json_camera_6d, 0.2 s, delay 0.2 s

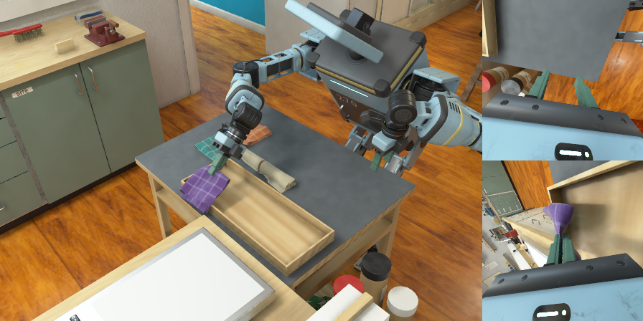R -88 36 1506, -52 85 6, 55 28 78, 4. L 409 5 1380, -5 69 72, 76 -44 47, 49. Base. Camera 1890, -6 -79 -62
{"right": {"position": [-0.088, 0.036, 1.506], "rotation": [-0.650, -0.440, 0.619, 0.553, 0.285, 0.783], "gripper": 0.004}, "left": {"position": [0.409, 0.005, 1.380], "rotation": [-0.642, -0.572, 0.510, 0.765, -0.436, 0.474], "gripper": 0.049}, "base": [0.000, 0.000, 0.000]}

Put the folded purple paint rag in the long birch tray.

{"right": {"position": [-0.083, 0.035, 1.509], "rotation": [-0.650, -0.436, 0.622, 0.571, 0.260, 0.779], "gripper": 0.005}, "left": {"position": [0.409, 0.005, 1.380], "rotation": [-0.642, -0.572, 0.510, 0.765, -0.436, 0.474], "gripper": 0.049}, "base": [0.000, 0.000, 0.000]}
